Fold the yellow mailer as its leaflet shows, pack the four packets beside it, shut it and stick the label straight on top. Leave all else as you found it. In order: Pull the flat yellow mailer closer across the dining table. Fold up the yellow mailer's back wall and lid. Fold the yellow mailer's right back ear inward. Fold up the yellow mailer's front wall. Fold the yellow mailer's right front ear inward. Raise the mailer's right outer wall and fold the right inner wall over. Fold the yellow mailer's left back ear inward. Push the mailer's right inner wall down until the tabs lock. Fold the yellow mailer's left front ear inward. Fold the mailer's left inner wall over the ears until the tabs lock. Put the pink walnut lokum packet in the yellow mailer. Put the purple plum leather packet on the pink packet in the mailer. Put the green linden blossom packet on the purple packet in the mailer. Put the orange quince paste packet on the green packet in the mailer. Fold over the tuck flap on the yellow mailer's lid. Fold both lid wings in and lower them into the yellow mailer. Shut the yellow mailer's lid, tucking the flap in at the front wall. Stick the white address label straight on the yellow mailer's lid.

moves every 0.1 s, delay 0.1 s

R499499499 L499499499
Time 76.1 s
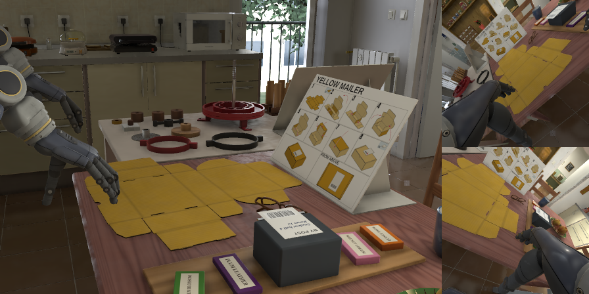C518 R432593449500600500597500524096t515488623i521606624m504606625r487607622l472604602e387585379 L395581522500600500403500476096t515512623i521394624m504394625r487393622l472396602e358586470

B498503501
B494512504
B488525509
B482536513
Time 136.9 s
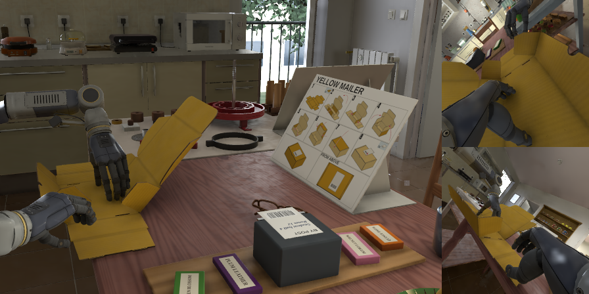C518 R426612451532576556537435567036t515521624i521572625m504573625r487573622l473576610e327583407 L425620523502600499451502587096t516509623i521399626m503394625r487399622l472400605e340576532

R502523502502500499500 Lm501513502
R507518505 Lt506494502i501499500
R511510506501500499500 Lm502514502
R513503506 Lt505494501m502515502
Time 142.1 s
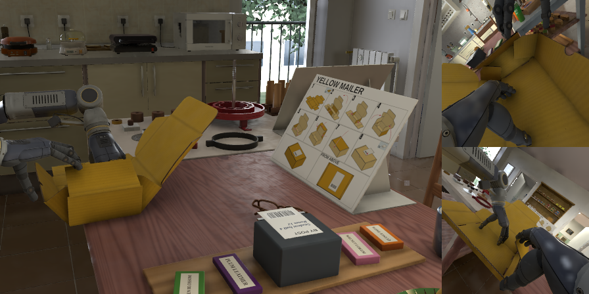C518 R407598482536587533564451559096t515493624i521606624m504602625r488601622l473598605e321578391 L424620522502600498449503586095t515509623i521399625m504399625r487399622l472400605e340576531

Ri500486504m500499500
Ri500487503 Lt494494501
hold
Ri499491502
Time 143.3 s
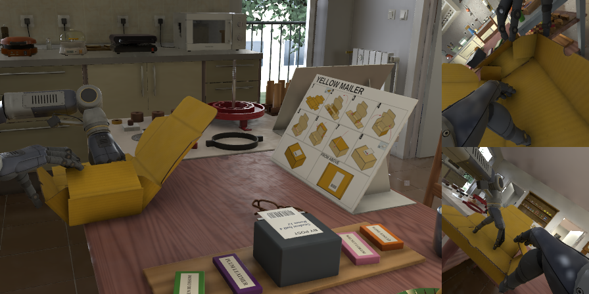C518 R410600484545580539560440553092t515491624i522593628m503604625r488603622l472602603e320579394 L424620522503600498449503586093t513508624i521399625m505401626r487399622l472400605e339576531

R520498508493503509500i498508498m501498501 Lm501508501
R519499507494502508500i498508498
R517500506495501506500i498508498 Lt497494501m500505502
R513500505496501504500i500504499
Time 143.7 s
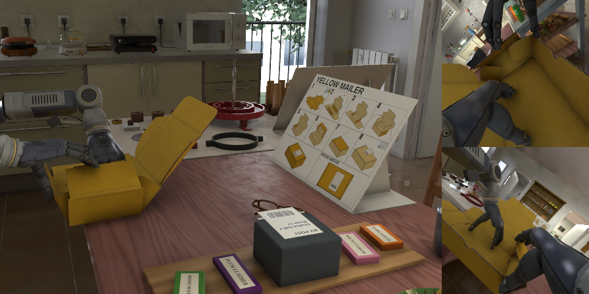C518 R417599487538587531568451555096t516490624i521601626m504603625r488603622l472602603e331583400 L424620522502600498450503586093t513508624i521399625m506403625r487399622l472400605e340576531

R509501503 Lm500504502
R505501501m501499501 Lm500503502
R503501500t498502501 Lt497495501
Lt498495501m499502502
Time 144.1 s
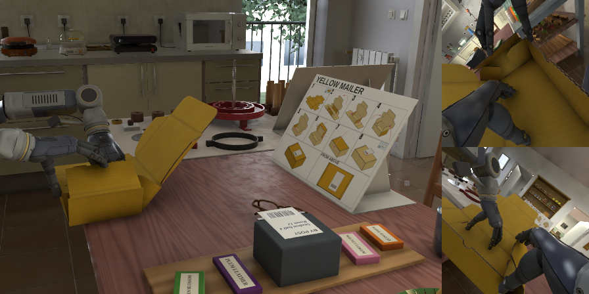C518 R420598488536589529569454556096t516490624i521604625m504602626r488603622l472602603e333584402 L424620522502600498450503586092t514508624i521399625m505402625r487399622l472400605e340576531

R502502500t498502500r500498499 Lm499501502
Rt499506502i500497501m500499500r500496499l500496502
Lt498495501m499501502
Rt500504502 L496507501t499495501m499500502
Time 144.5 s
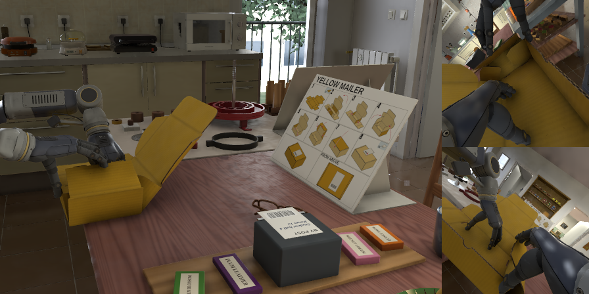C518 R420598488536589529569454556096t515492624i521603625m504602626r488600621l472600604e333584402 L424620522502600498450503587092t514507624i521399625m505402625r487399622l472400605e340576531

Rr500498500l500498501 L494501502t499494502i500502500m499502501r500501500l500501500
Rt500501500 L490494504502499502500t501495502m500502500r500502500
Rt499500500m500499500 L486488508502498502500t502492501i499505501m501505499r500505500l500502501
L484484511501496502500t502483501i499509502m500505499
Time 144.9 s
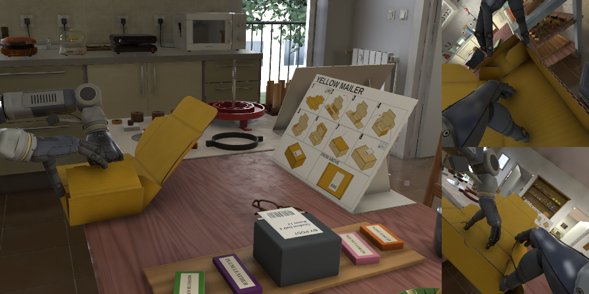C518 R421598488536589529569454556094t515493624i522602626m504602626r488597621l472598606e333584402 L421618524500600500449501586085t513502626i521401625m504403626r487400622l473404607e337578531

Rr499499500 L484484513499495502500t501506498i500499500m500500499r500501500l500501500
L485486517498492503500t500505498i500501499m500502500r500503500
Ri499500500 L487487520497489504500t500507498m500503500r500505500l500502501
R499501500500500501500t500501500 L487488522496488506500i500502499m500505500l499500500
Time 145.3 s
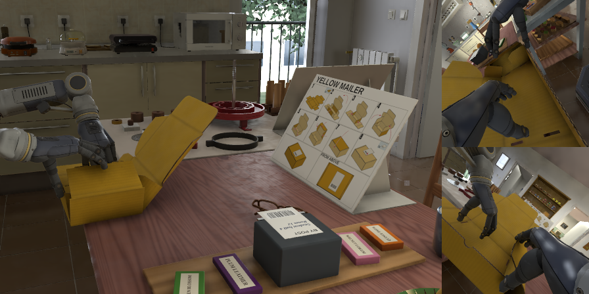C518 R420598488536589529569454556095t515492624i522602626m504602626r487597621l472597606e333584402 L414611531497600498441500580081t515501625i521404626m504405625r487404622l473408608e333579532

Rt500499500 L486489523495487507500t500497500i500504500m500505500r500505500l499501500
R500501499 L488490524494485506500t500496500i500505500r500504500l500502501
L489490524494485506500t500496500i500505500m500504500r500504500l500503501
Rt500501500m500499500 L490491523493486506500t500496500i500504500r500503500
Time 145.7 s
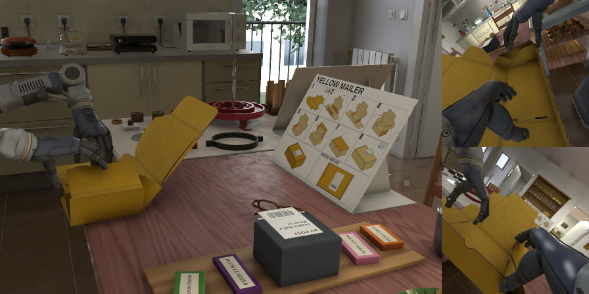C518 R420598488535589529569454556096t515490624i521603625m504602625r487597621l472597606e333584402 L409607541490599488425500566072t515497625i521409625m504411625r487410622l472409608e332578534

L491492521493487506500t500499500i500501500m500501500r500503500l500503501
L493493520493487506500t501490500i500505500m500503500
L495494520493486506500t500496500m500503500r500503500l500503500
L496495519492486505500t500496500l500502500
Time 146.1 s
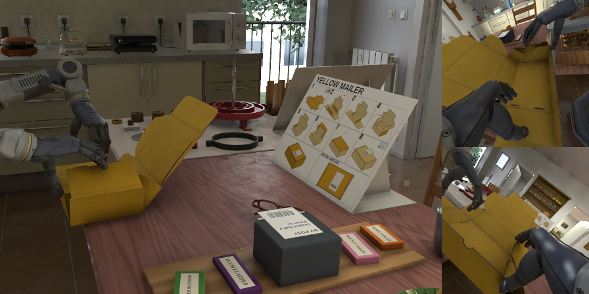C518 R420598488535589529569454556096t515491624i521603625m504603625r487597621l472597606e333584402 L405603550484595474413499549063t515491625i521414625m504414625r487414622l472412609e333577537

L496495519492486504500t500496500i500504500m500503500r500503500l500502500
L496495519491487504500t500501500i500501500m500501500r500501500l500500499
L497495518491487504500t500498500i500502500m500501500r500502500l500502500
L498496518491486504500t500501500m500501500r500501500l500500499
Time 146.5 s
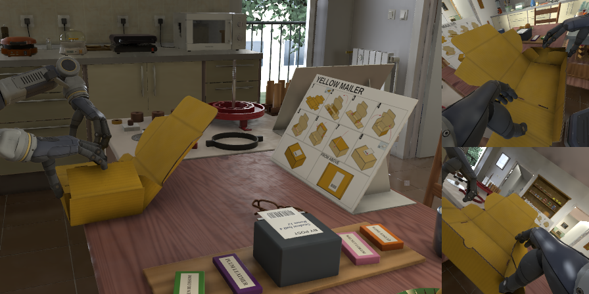C518 R420598488535589529569454556096t515491624i521603625m504603625r487597621l472597606e333584402 L404601558485590458405498530057t515489625i521417625m504417625r487416622l473415609e334575540

L498497517491486503500t500497500i500502500r500503500l500502500
L499496517491487503500t500500499i500501500r500501500
L500496516491487503500t500497500i500502500m500501500r500503500l500503500e499497508
L503497514492486502500t499500500i500501500r500501500e498498507
